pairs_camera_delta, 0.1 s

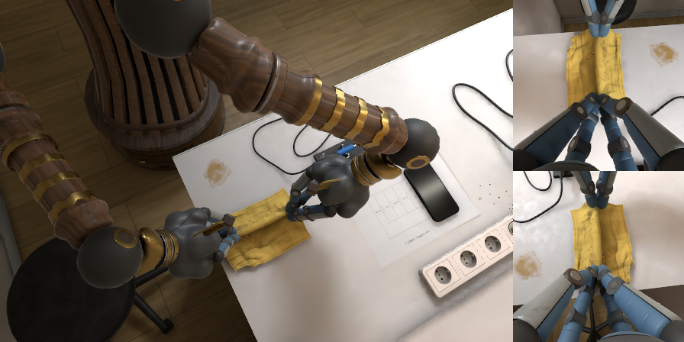R -62 141 680, 49 8 87, -32 94 8, 2, tips 0 -10 182, 9 0 183, 1 12 184, -13 -1 184. L 89 86 707, -58 46 67, -78 -56 -29, 1, tips 0 10 182, 13 0 185, 2 -10 183, -12 3 184. Camera 1496, 6 -33 -94

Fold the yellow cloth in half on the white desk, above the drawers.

R: position x=-1 y=-27 z=-16 rotation rx=+0.1 ry=+0.8 rz=+1.7 grip=-2 thumb thumb_x=+0 thumb_y=+11 thumb_z=-6 index index_x=-14 index_y=+0 index_z=-7 middle middle_x=-1 middle_y=-17 middle_z=-8 ring ring_x=+15 ring_y=+1 ring_z=-8 | L: position x=+1 y=-24 z=-17 rotation rx=-0.1 ry=+0.5 rz=+1.7 grip=-1 thumb thumb_x=+0 thumb_y=-11 thumb_z=-5 index index_x=-17 index_y=+0 index_z=-8 middle middle_x=-2 middle_y=+15 middle_z=-7 ring ring_x=+16 ring_y=-3 ring_z=-7
